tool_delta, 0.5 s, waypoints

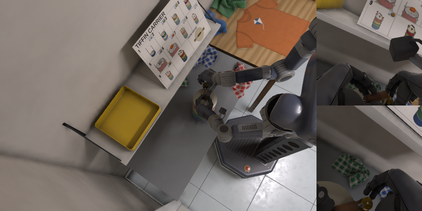R 105 1229 562, 0 100 0, -68 0 73, 31, tips 15 24 124, 24 70 126, 6 70 125, -10 41 64, -21 39 58. L 99 1181 463, 21 47 86, 97 0 -24, 10, tips 15 -34 124, 24 -59 125, 6 -59 125, -10 -43 56, -22 -42 51. Base. Camera 1484, -12 93 34, 99 13 0

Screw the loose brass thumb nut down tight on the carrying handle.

R500500501501500425501t500500500i500500500m500500501r500499502l500500502 L501500501499500501490t501483494i498506498m500513493r500500500l501501501 B500500500
